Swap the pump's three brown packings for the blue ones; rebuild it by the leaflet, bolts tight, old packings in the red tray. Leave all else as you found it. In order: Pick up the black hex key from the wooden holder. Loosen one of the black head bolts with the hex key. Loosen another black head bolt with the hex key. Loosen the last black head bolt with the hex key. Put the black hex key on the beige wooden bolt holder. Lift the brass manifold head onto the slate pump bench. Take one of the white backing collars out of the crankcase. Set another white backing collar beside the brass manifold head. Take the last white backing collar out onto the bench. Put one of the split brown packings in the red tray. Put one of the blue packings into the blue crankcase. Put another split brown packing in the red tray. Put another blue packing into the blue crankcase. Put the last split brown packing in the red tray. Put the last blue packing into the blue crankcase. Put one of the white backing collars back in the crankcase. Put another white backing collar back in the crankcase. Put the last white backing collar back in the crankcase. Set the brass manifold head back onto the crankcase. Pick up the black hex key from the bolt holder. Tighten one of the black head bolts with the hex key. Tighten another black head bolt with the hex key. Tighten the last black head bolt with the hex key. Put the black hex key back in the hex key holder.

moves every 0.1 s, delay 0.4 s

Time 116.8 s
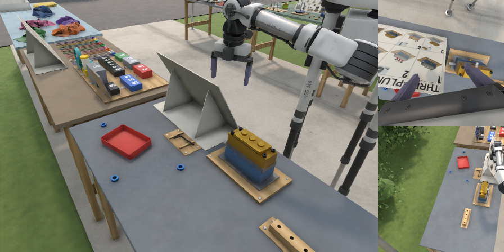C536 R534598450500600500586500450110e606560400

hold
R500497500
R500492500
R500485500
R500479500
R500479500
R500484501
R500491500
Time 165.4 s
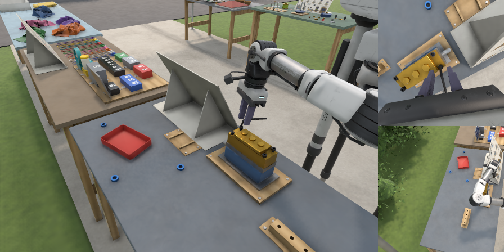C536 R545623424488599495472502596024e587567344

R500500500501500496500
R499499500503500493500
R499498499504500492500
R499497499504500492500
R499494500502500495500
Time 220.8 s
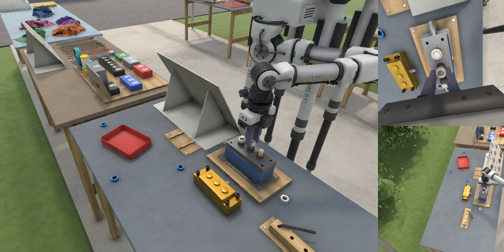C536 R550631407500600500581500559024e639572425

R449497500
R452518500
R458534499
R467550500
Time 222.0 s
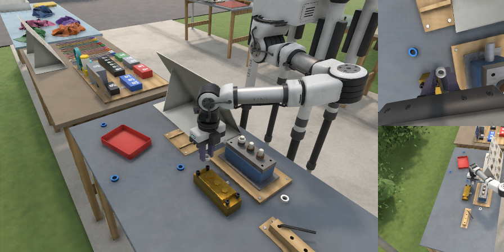C536 R514651406500600500581500559024e603576401

hold
hold
R500501500
hold
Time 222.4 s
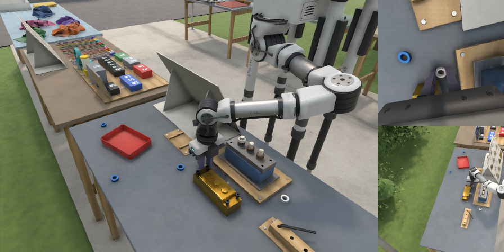C536 R514661406500600500581500559024e601583400

hold
hold
hold
hold
hold
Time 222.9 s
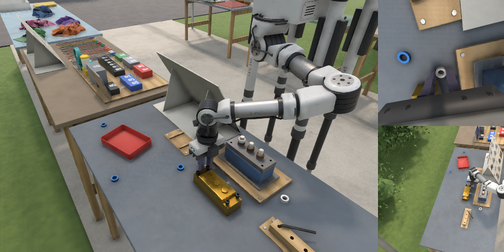C536 R514661406500600500581500559028e601583400

hold
R500491500
R501480499
R502465497
R503455495
R503445494
R505439494
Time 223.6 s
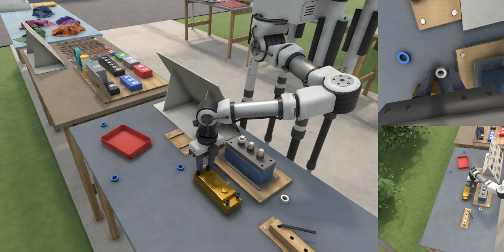C536 R514661406500600500581500559038e601583400

R507436495e511470507
R510436495e510473508
R512437496
R513437496
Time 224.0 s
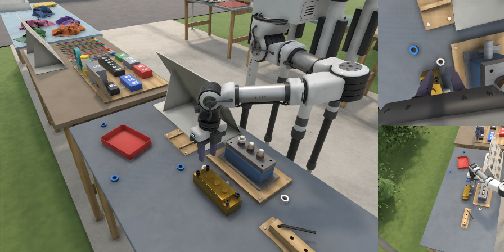C536 R515644405500600500581500559038e604573401

R516438498
R519439499
R524443502
R527450504
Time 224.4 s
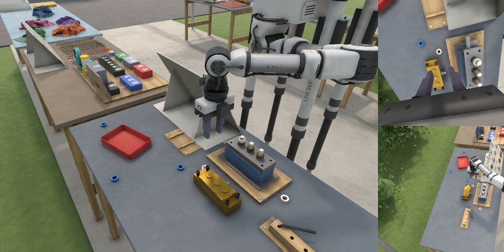C536 R518618403500600500581500559038e608561405

R529465506
R528482508
R526503510
R524520512
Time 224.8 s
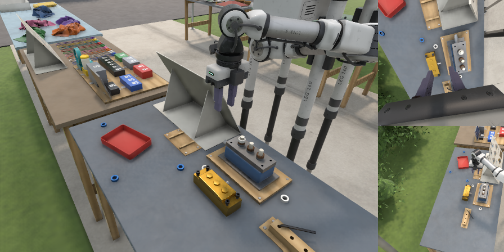C536 R526593403500600500581500559038e614551410

R520539513
R516553513
R510561512
R506562511
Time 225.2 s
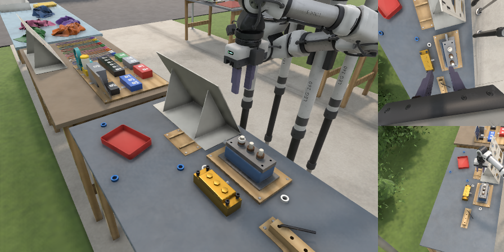C536 R537584406500600500581500559038e623549417

R503561510
R502558509
R501548506
R500537504
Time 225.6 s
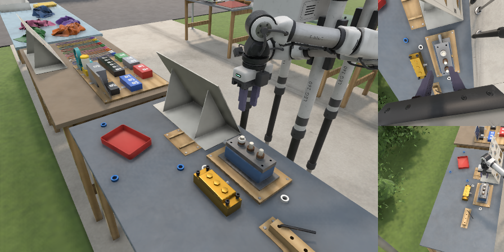C536 R544604411500600500581500559038e632560420

R500527502
R500520501499500500480
R500511500
R500504500
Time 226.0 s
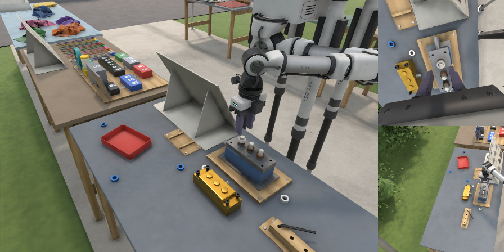C536 R544627415500600500581500559038e634572420

hold
R500500500
hold
hold
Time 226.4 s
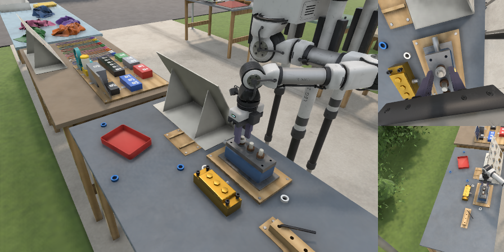C536 R544636415500600500581500559038e634576420

R500500500501500500493
hold
hold
hold
R500492500
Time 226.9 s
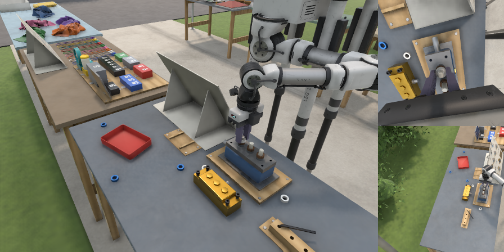C536 R544636415500600499581500559024e634576420

R500483498
R499479490
R496482480
R486486469
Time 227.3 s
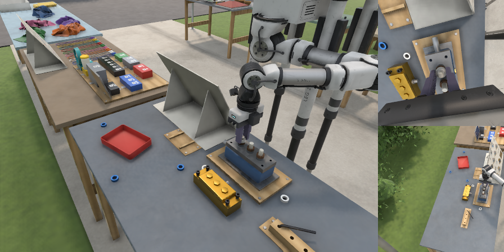C536 R544636415500600500581500559024e634576420

R476492464
R463499469
R455507478
R449518492
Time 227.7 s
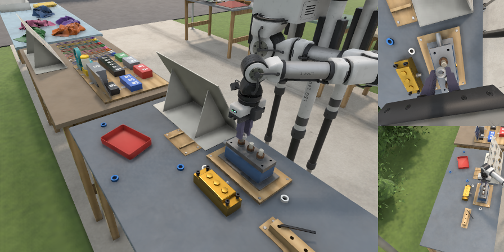C536 R543628410500600500581500559024e633572419

R449528504
R455538516
R464544523
R474548528499500501500
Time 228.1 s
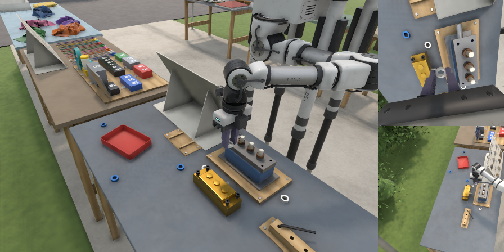C536 R528629399501600501581499559024e620571409

R483547529
R491539526
R496530519e493519499
R498521511e496514500
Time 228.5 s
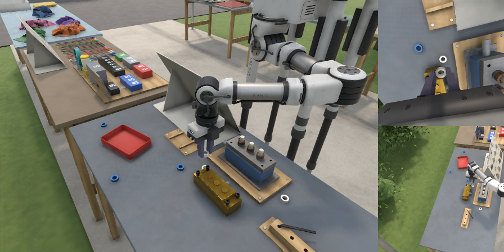C536 R511644405501600500581499559024e602577401

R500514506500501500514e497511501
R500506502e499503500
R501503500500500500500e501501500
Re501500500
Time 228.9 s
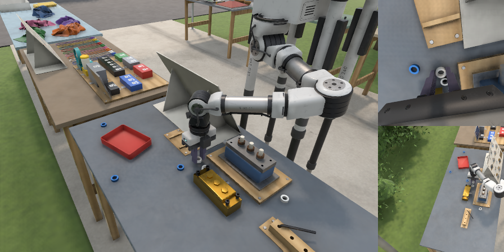C536 R508659414500600500581500559024e596586399

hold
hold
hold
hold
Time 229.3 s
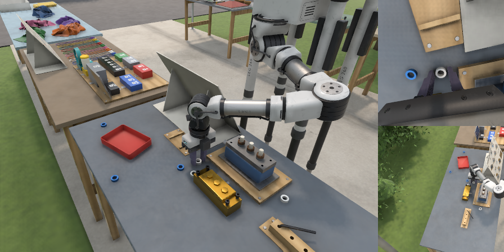C536 R508662415500600500581500558038e595588399

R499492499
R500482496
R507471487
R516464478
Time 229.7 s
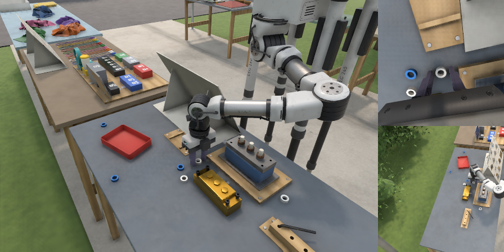C536 R508662415500600500581500558038e595588399

R527459474
R536458474
R544460476e546481520
R548463479e547486524
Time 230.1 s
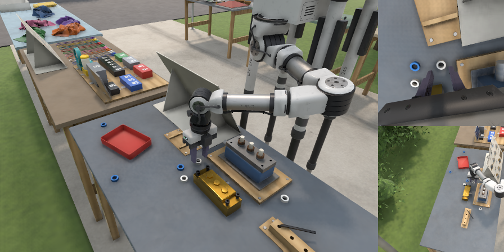C536 R509653411500600500581500558038e597584399

R552467482e549485529
R555471484e548486533
R554479488
R550488493
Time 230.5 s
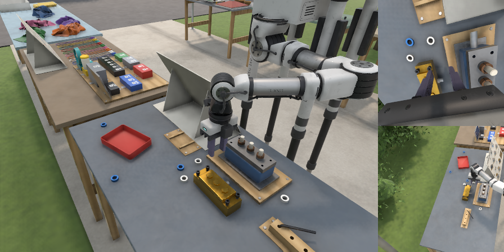C536 R524637401500600499581501558038e612575405

R540502501
R529513506
R516521507
R507524505
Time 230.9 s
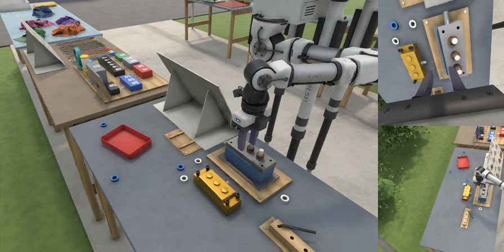C536 R546626396499600499581501558038e631570418

R501523503
R500519501500500500480
R500511500
hold
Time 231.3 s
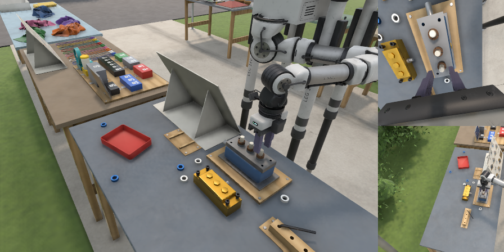C536 R556632398500600499581501558038e641572428

hold
hold
hold
hold
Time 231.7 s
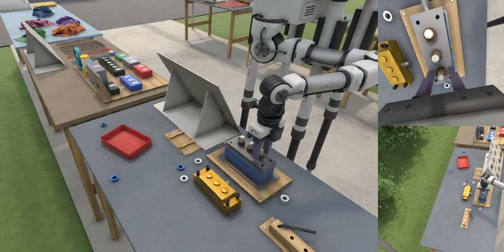C536 R557638398500600500581500558038e642576428

R500500500500500500493
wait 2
R500492500
R499483499
R499475499
R496474497
R486476496
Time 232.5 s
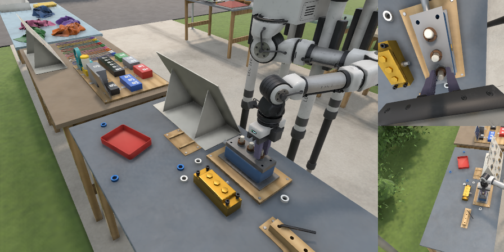C536 R557638398500600500581500558024e642576428

R473481497
R458486501
R446491505
R439495510500500500500
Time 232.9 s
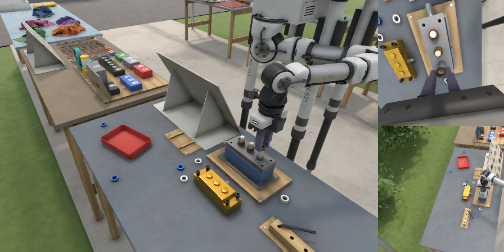C536 R556628398500600500581501558024e641571427

R437499513
R438502515e442501468
R438504517
R439507518
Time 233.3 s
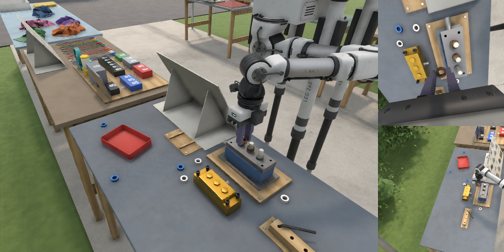C536 R538623398500600500581500558024e629567416

R439508518
R440510519
R440512520
R441515521
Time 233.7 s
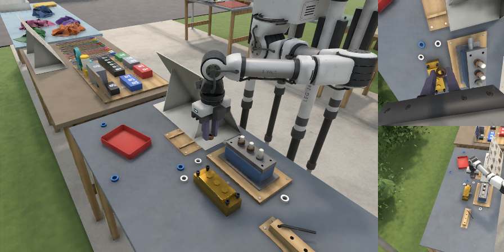C536 R512624404500600500581500558024e605566403

R442517521
R443519521
R444522522
R447527523
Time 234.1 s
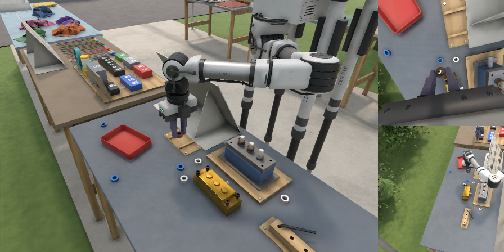C536 R488628412501600500581500558024e580567397

R451532524
R458537523
R466541521
R479538516
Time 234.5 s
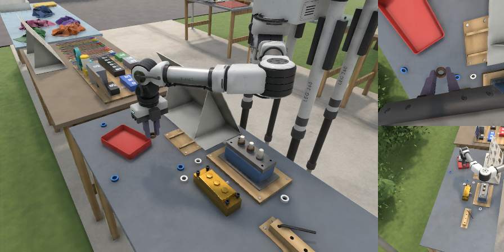C536 R465637421501600500581499558024e554571398

R490532511
R497522506
R500515502500500500514
R500508500
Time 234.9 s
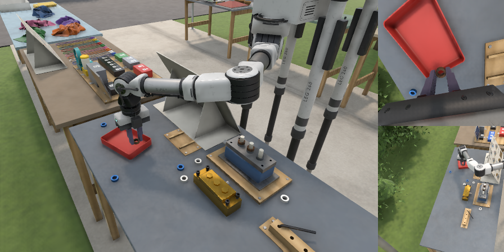C536 R449652430501600500581499558024e535578404

hold
hold
hold
hold
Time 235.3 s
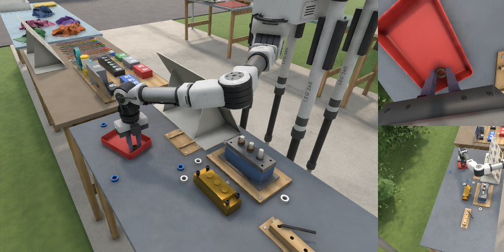C536 R447660432500600500581500558025e532584406

hold
R501490500
R503480499
R510472494
R521471488e525487488
R537475478e540490483
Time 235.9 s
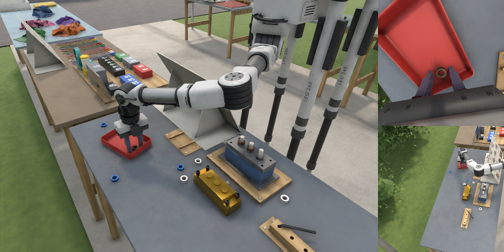C536 R447660432500600500581500558038e531584406

R549482471
R556490466
R558497466
R557504467
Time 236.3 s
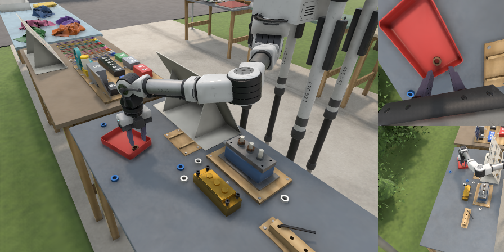C536 R453649429500600500581500558038e536579403

R553509469
R543513475
R531515482
R517516490
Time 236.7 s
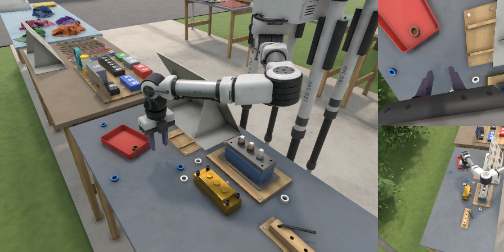C536 R476646416500600500581500558038e560576397

R507515496
R501509500
R499503500
hold
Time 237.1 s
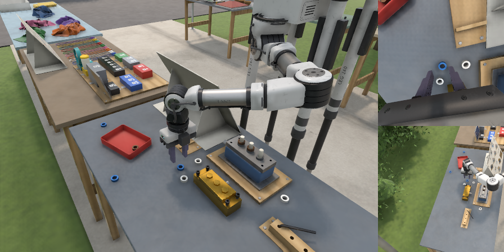C536 R492651407500600500581500558038e579577396

hold
hold
R499507501
R498514503
R498518503
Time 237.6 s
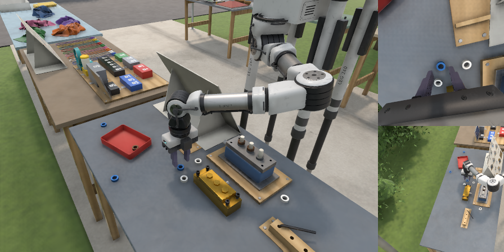C536 R492654406500600500581500558038e580578396

R499516502
R500510500
hold
R500500500
R500500500500500500480
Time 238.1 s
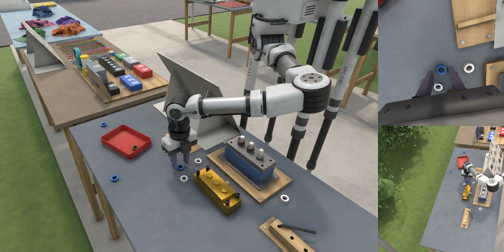C536 R492659407500600500581500558038e579581396

hold
hold
hold
hold
hold
